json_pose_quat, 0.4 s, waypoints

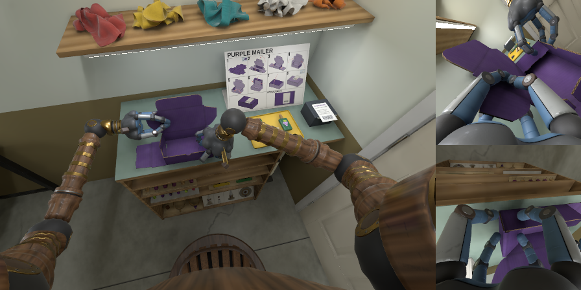R 552 -30 908, 23 27 -93, 59 73 36, 66, tips 0 -42 177, 40 0 177, -1 44 177, -40 0 177. L 664 146 983, 5 -100 -9, -100 -4 -6, 0, tips 0 6 177, 12 4 180, 8 -11 178, -5 -10 173. Base. Head -7 57. Camera 104 -8 1644, 53 -7 -84, -13 -99 0
{"right": {"position": [0.552, -0.030, 0.908], "rotation": [0.065, 0.329, 0.926, 0.170], "gripper": 0.066, "thumb": [0.000, -0.042, 0.177], "index": [0.040, 0.000, 0.177], "middle": [-0.001, 0.044, 0.177], "ring": [-0.040, 0.000, 0.177]}, "left": {"position": [0.664, 0.146, 0.983], "rotation": [0.452, 0.517, -0.525, 0.503], "gripper": 0.000, "thumb": [0.000, 0.006, 0.177], "index": [0.012, 0.004, 0.180], "middle": [0.008, -0.011, 0.178], "ring": [-0.005, -0.010, 0.173]}, "base": [0.000, 0.000, 0.000], "head": [-0.128, 0.998]}

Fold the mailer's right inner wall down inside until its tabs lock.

{"right": {"position": [0.551, -0.030, 0.905], "rotation": [0.060, 0.331, 0.928, 0.162], "gripper": 0.063, "index": [0.040, 0.000, 0.176], "middle": [0.000, 0.041, 0.176]}, "left": {"position": [0.662, 0.144, 0.977], "rotation": [0.454, 0.520, -0.524, 0.499], "thumb": [0.000, -0.020, 0.158], "index": [-0.030, 0.000, 0.145], "middle": [0.000, 0.028, 0.146], "ring": [0.023, 0.000, 0.149]}}
